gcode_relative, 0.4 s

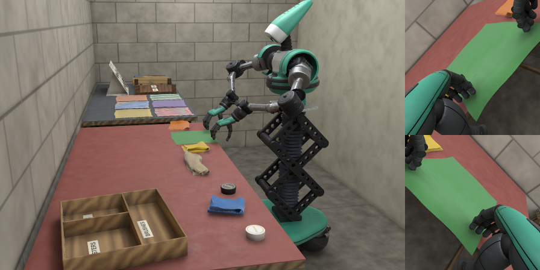R 421 -98 22, 15 4 -99, 95 27 15, 56, tips 15 11 124, 21 82 125, 4 82 125, -12 82 122, -27 84 110. L 415 105 19, 15 -3 -99, -95 27 -15, 56, tips 15 -12 124, 21 -82 125, 4 -83 125, -13 -83 122, -28 -84 110. Base. Camera 847 2155 641, -15 -95 -28, -99 16 0

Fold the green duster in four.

T1 G91 G1 X2.6 Y-1.2 Z-6.2 A3.2 B-11.0 C-1.6 S56.0
T1 M100 (index) 0.0 -1.0 0.0
T2 G91 G1 X2.3 Y0.5 Z-6.9 A-3.0 B-10.8 C1.7 S55.6
T2 M100 (middle) 0.3 1.0 0.0
